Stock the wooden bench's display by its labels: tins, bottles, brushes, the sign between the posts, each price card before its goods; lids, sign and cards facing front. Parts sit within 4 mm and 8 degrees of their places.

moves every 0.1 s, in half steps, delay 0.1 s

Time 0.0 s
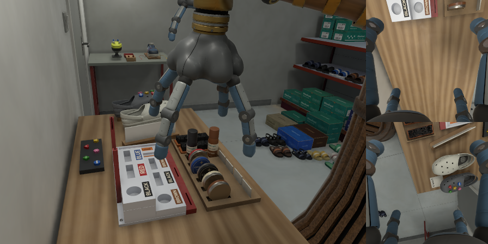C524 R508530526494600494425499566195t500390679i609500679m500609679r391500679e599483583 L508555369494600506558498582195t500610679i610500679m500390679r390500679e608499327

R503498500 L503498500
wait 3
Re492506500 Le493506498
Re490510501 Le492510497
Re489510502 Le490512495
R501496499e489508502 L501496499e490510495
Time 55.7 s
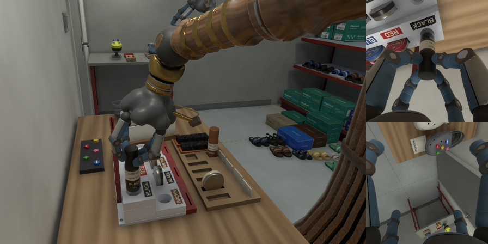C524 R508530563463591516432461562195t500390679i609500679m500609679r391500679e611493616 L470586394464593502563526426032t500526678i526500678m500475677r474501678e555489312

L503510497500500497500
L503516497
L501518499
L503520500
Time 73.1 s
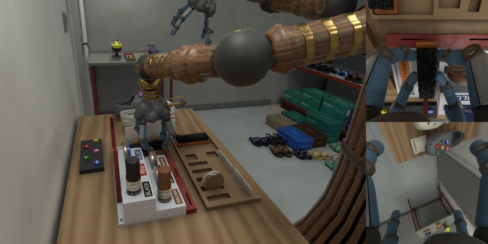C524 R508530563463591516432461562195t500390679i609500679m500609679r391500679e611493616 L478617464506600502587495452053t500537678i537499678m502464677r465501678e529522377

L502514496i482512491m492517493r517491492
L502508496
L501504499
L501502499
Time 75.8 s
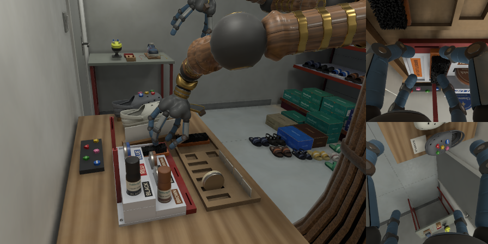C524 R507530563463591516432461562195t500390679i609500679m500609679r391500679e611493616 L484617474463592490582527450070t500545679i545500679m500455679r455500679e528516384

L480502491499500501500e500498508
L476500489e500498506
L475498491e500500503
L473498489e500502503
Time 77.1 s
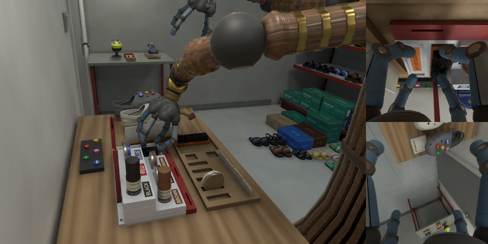C524 R508530563463591516432461562195t500390679i609500679m500609679r391500679e611493616 L473618471461592489582529450071t500546679i545500679m500455679r455500679e528516385

L511480500
L521474508502500496500t500499500
L533476518502500493500
L553480530503500489500t500501501e499496517
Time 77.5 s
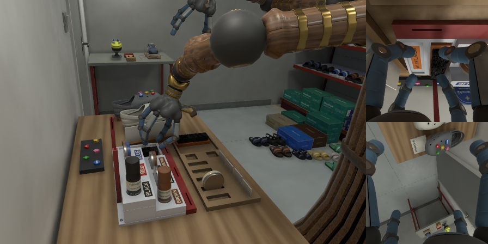C524 R507530563463591516432461562195t500390679i609500679m500609679r391500679e611493616 L475615472462592489582528450069t500544678i545500679m500455679r455500679e528515384

L569486542505500487500e499498525
L579492546505500485500e500504530
L582496547505500485500
L583498548505500485500
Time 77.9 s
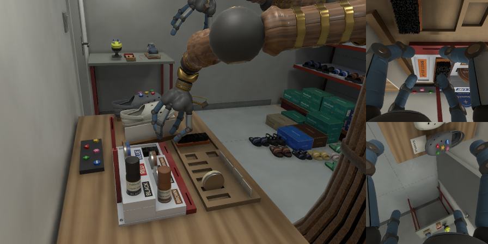C524 R508530563463591516432461562195t500390679i609500679m500609679r391500679e611493616 L489612481471595492584522451070t500545679i545500679m500455679r455500679e527514388

L579502546505498485500
L571504543505500485500e505518534
L560510534503500486500e505514531
L539512521
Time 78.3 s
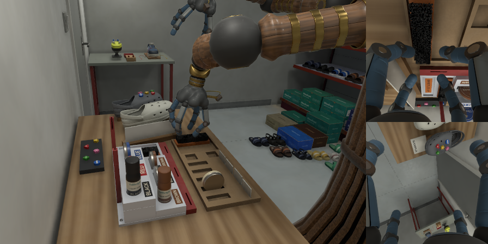C524 R508530563463591516432461562195t500390679i609500679m500609679r391500679e611493616 L507613491482598495587514452070t500545679i545500679m500455679r455500679e528518393

L522512509502500496500
L510508502
L504502499501500499500
hold
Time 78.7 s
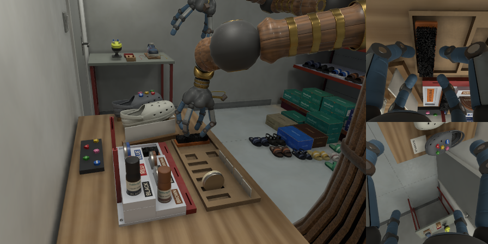C524 R507530563463591516432461562195t500390679i609500679m500609679r391500679e611493616 L512616495486599496587510452070t500545679i545500679m500455679r455500679e529520396

hold
L500506500
L501516501501502499500
L501522501
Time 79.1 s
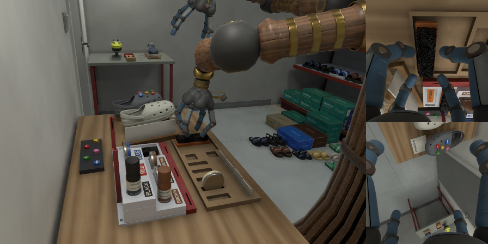C524 R508530563463591516432461562195t500390679i609500679m500609679r391500679e611493616 L512616495486599496587510452070t500545679i545500679m500455679r455500679e529520396

L501524499500500500500
L503524497
L503520497t500496500i496500500m500502500r503500500
L501514499t500494500i494500500m500508500r508500500
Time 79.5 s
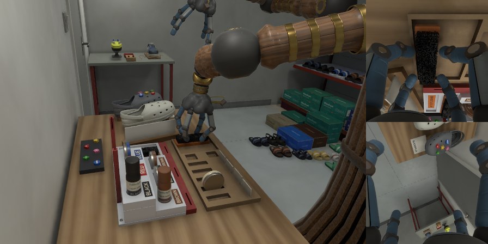C524 R507530563463591516432461562195t500390679i609500679m500609679r391500679e611493616 L512622495487599497587509451070t500545679i545500679m500455679r455500679e530524397

L501506499t500494500m500505500r505500500
Lt500494500i495500500m500505500r505500500
L500502497t500498500i499500500m500501500r501500500
Lt500494497i492500497m500509497r509500497
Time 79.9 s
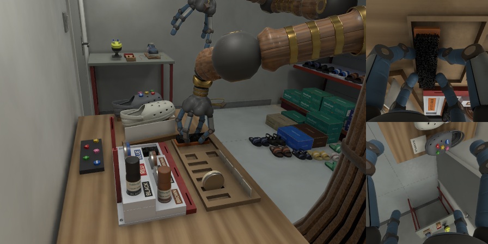C524 R508530563463591516432461562195t500390679i609500679m500609679r391500679e611493616 L513624495487599497587510451059t500539680i540500679m500460679r460500679e530525397

Lt500489495i484500494m500517493r517500493
Lt500485493i479500491m499522491r522500491
Li480502492m498520492r519499492
Li483506493r515496494
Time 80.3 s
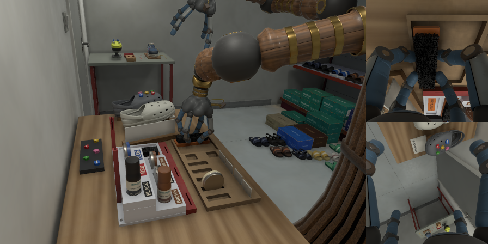C524 R507530563463591516432461562195t500390679i609500679m500609679r391500679e611493616 L512624495487599497587510452052t500536678i535496677m502465678r467504677e530526397

Li484508493r512492494
L501496499i484509493m496517492r512490495
L501486499i484510493r512489495
L500472497e496482501
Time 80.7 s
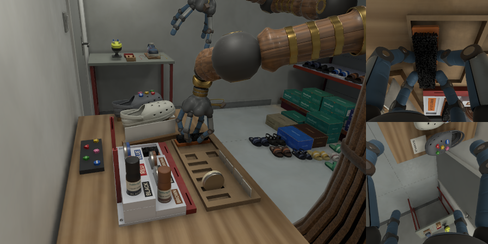C524 R508530563463591516432461562195t500390679i609500679m500609679r391500679e611493616 L512624495487599497587510451051t500535677i535496677m503465678r468504676e530525397

L495460494503500503500i484511493m494517493r512489495e493474493
L485454490505500506500e494478479
L467460482514500512500i484512492m494517492r512487494e493482457
L446472474519502518500
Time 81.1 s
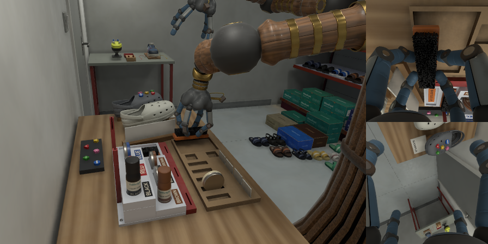C524 R508530563463591516432461562195t500390679i609500679m500609679r391500679e611493616 L509615494484599500586514452051t500535677i535496677m503465678r468504677e529521394

L433486467521502519500i483514493m493518492r512486495
L422494463522502518500e505512429
L415498465514502512500e504504449
L411500463504500504500i482514492m490518492e501496480
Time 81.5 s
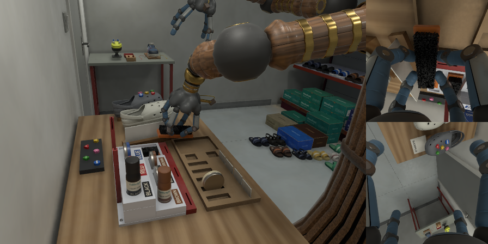C524 R507530563463591516432461562195t500390679i609500679m500609679r391500679e611493616 L493613488471595515583532454051t500535677i536497678m504465678r468503677e529520378

L409500464496500496500e497492508
L411500466488498490500
L417500470481498485500
L427502475478498482500
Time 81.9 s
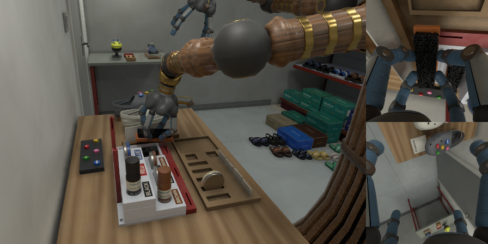C524 R507530563463591516432461562195t500390679i609500679m500609679r391500679e611493616 L472614480476597509584525453051t500535677i536497678m504465678r468503677e529519378

L441508478481498485500m489518491
L455514482488498490500e503504574
L475518488493500496500t501489495i482514491m488518491e505508550
L492516494
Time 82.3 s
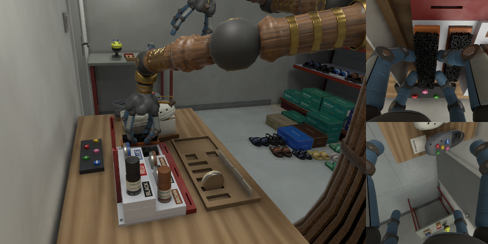C524 R507530563463591516432461562195t500390679i609500679m500609679r391500679e611493616 L460616476487599497587510452051t500535677i536497678m504465677r468503677e529519394

L502510496
Lt501489496m487518492
L504498499
hold
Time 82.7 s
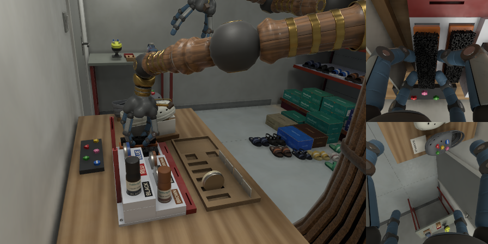C524 R508530563463591516432461562195t500390679i609500679m500609679r391500679e611493616 L460618475487599497587510451051t500536678i536497678m503465677r467503677e529520396

L501500499
L499506496501498499500t501489495m487518492r512486494
L497512494t501489495
L499512496500500497500t501489495m486518491
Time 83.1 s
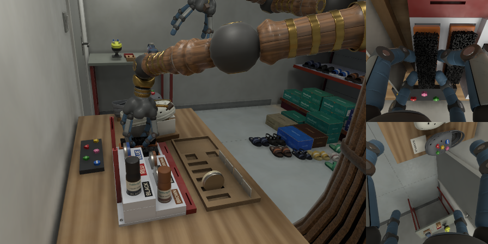C524 R508530563463591516432461562195t500390679i609500679m500609679r391500679e611493616 L459620475488599497587509452051t500536678i536497678m503465677r467503677e529521396

L501510499t501489495
L504508499t501489496
L503506497t501489496
L503502497t501489496i483514492
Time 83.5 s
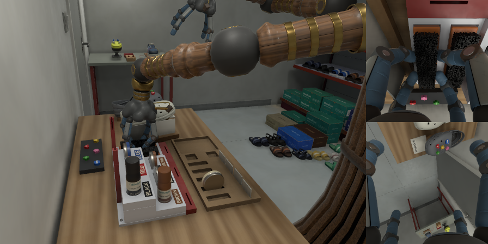C524 R508530563463591516432461562195t500390679i609500679m500609679r391500679e611493616 L459622475489599497587508452051t500536678i536497677m503465677r467503677e530523398

Lt502489495
Lt502489495
Lt502489495
Lt501492496i486505494m495514494r510495495
L503502497t500497499i495504499m496505499r503496499
L503506497t500501500i501500500m500499500r499500500
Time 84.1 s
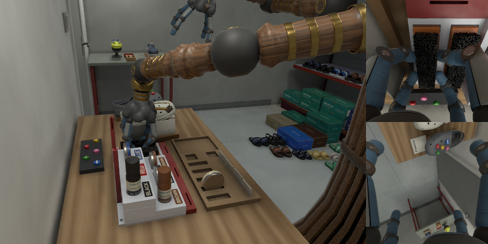C524 R507530563463591516432461562195t500390679i609500679m500609679r391500679e611493616 L459623475489599497587508452051t500536678i536496677m503465677r467504677e530523398

Lt500501500r498499500
Lt500502500i502501500m499498500r497499500
Lt500503500i503501500m499498500r497499500
L503502497t500505500i505502500m498495500r492498501
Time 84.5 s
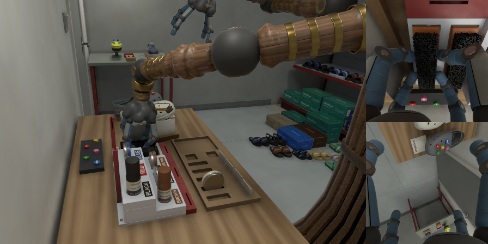C524 R508530563463591516432461562195t500390679i609500679m500609679r391500679e611493616 L459623475489599497587508451056t500538678i538496678m504462678r466504676e530523398

L503488497t500506501i507503501m497494501r489497503
L502474496501498501500t500506501i504503501m496493501r488497503
L502466496503488503500m497496501r492498502
L504466499504476502500t500498501i498502501m499502501r502499501e496482501
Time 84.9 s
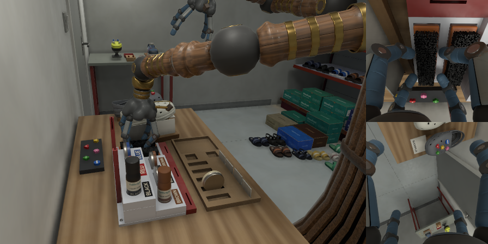C524 R507530563463591516432461562195t500390679i609500679m500609679r391500679e611493616 L459620475488599497588509453068t500544679i543499678m500456678r456501679e530522397

L503466500504468502500t500491500i493501500m500509500r510500500
L503468503503466503500t500488500i488501500m500512500r513500500
L506474503501464501500t500487500i488500500m500513500r514500500
L504472504503464503500t500488500i488500500m500512500r513500499
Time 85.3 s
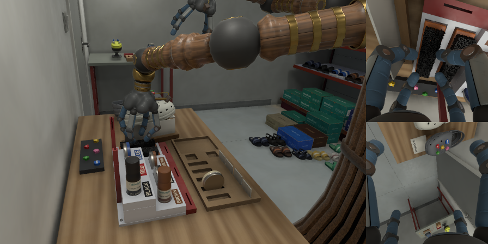C524 R508530563463591516432461562195t500390679i609500679m500609679r391500679e611493616 L459614476487599496596512476051t500535679i536500679m500464679r464500679e529518395

L505472506503464503500t500488500i488500500m500513500r513500499
L507474507503466503500t500497499i495500498m500505498r506500498e499488517
L511478512504466504500t500493497i488500495m500511495r512500495e498490518
L511480515506464503500t500497500i496500500m500503500r503500500e499496520
